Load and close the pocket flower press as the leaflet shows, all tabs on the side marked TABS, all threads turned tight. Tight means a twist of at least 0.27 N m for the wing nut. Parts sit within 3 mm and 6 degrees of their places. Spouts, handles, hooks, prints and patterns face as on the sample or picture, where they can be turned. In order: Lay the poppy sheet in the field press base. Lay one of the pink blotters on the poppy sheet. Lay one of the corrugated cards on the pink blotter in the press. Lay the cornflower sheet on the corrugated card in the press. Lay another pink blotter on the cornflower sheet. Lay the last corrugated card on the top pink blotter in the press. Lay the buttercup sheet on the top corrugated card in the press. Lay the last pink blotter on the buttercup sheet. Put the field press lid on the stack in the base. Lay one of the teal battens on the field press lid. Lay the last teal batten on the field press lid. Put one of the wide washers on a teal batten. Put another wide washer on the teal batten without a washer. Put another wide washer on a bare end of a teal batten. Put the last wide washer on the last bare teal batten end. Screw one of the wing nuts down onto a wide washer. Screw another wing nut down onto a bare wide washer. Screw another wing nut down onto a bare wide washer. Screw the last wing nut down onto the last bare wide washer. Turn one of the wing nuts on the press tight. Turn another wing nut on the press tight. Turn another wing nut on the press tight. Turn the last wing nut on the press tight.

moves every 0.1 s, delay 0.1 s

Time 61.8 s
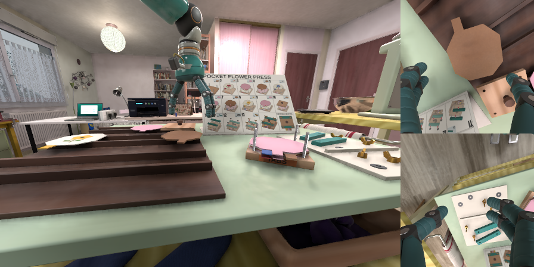C513 R611482289500600500400500510060t500461645i512538646m488538646e634444222 L491506349500600500410500543124t500571646i512430647m488430647e438427299

L494508503500489500500
hold
hold
hold
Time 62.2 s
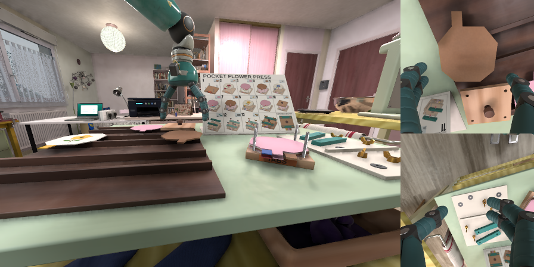C513 R611481289500600500400500510060t500461645i512538646m488538646e634444222 L487509350500600500403500524124t500571646i512430647m488430647e436428300

L499508493500499500500
L498516487500497500500e491502500
L496519484500496500500e488506502
L497519484500496500500e490504501
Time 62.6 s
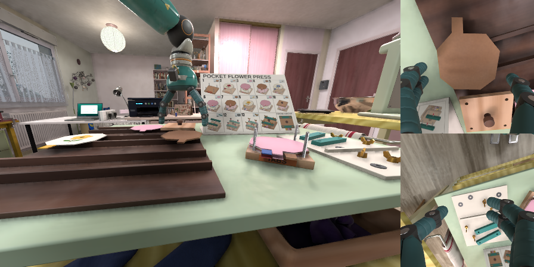C513 R614482297500600500400500508060t500461645i512538646m488538646e638445230 L488514352500600500402500519124t500571646i512430647m488430647e437429304

L498516490
L499513496
L500512499
L500509500
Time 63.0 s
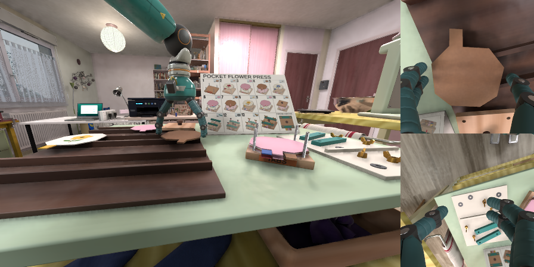C513 R611481289500600500400500510060t500461645i512538646m488538646e634444222 L486520343500600500402500518124t500571646i512430647m488430647e432430301

L500505500
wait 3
Lt500495500i500504500m500505500
hold
Lm500505500
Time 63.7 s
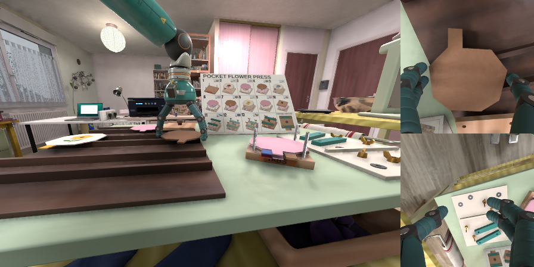C513 R611481289500600500400500510060t500461645i512538646m488538646e634444222 L486522343500600500402500518122t500570646i512431647m488431647e432432301

Lt500497500i500503500m500504500
Lt500502500i500504500m500500499
Lm500499500
Lt500498501i500499500m500502501
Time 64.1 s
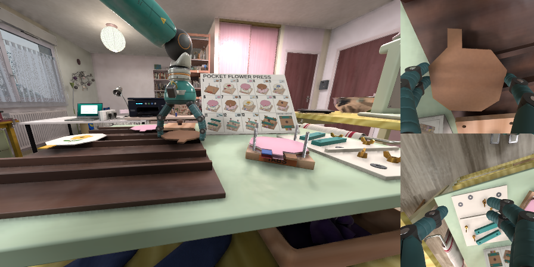C513 R611481289500600500400500510060t500461645i512538646m488538646e634444222 L486522343500600500402500518114t500567645i512436647m488436646e432432301

Lt500492502i500500501m500505502
Lm500506501
Lt500494501i500504501
hold
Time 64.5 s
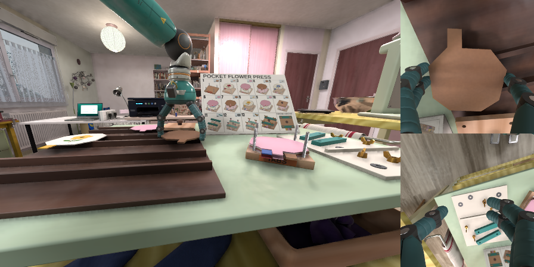C513 R611481289500600500400500510060t500461645i512538646m488538646e634444222 L486522343500600500402500518113t500566646i512435647m488436647e432432301

hold
hold
L500487500
L501473500
